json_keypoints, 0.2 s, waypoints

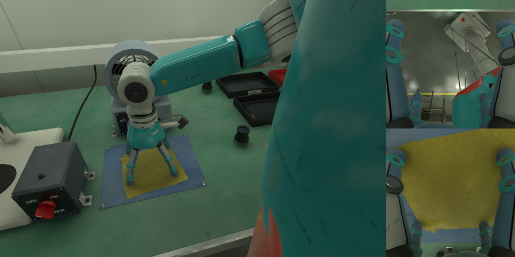R 395 -338 15, 1 1 -100, 0 100 1, 126, tips 0 -71 124, 73 0 123, 0 73 123, -72 0 123. L 353 -33 532, 0 0 -100, 0 -100 0, 126, tips 0 73 123, 73 0 123, 0 -73 123, -73 0 123. Camera 119 -75 408, 39 -68 -62, -87 -50 0
{"right": {"points": [394.7, -339.7, 135.3, 395.5, -411.1, 14.3, 395.5, -265.0, 16.2], "thumb": [0.0, -71.0, 123.6], "index": [73.0, 0.0, 123.1], "middle": [0.0, 72.7, 122.9], "ring": [-72.4, 0.0, 123.1]}, "left": {"points": [353.3, -33.1, 651.6, 353.2, -106.2, 531.6, 353.2, 39.9, 531.6], "thumb": [0.0, 72.7, 123.1], "index": [72.8, 0.0, 123.1], "middle": [0.0, -72.8, 123.1], "ring": [-72.8, 0.0, 123.1]}}

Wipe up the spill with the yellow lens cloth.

{"right": {"points": [394.8, -339.6, 135.2, 395.7, -410.8, 14.1, 395.7, -264.7, 16.3], "thumb": [0.0, -70.0, 124.0], "index": [73.4, 0.0, 122.7], "middle": [0.0, 73.1, 122.3], "ring": [-72.5, 0.0, 123.0]}, "left": {"points": [353.2, -33.2, 651.4, 353.1, -106.2, 531.4, 353.2, 39.9, 531.4]}}
